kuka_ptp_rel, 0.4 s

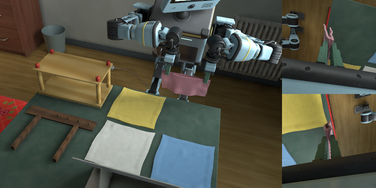R joints 138 12 -83 98 103 -99 -3, 456 5 175, 0 -1 -100, -100 0 0, 8. L joints 140 47 -85 116 106 -100 -20, 454 204 174, -1 0 -100, 100 0 -1, 8. Torso joints 262. Base. Camera 1607 121 981, -75 -16 -65, -26 96 7

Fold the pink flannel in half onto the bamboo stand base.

R: PTP_REL {A1 0.01, A2 -0.07, A3 -0.01, A4 -0.06, A5 0.00, A6 -0.01, A7 0.01}
R: GRIP(6.7)
L: PTP_REL {A1 -0.01, A2 0.07, A3 0.00, A4 0.02, A5 0.00, A6 0.01, A7 -0.05}
L: GRIP(6.2)
SET_base({forward -13.0, left -54.7, turn_left 0.13})
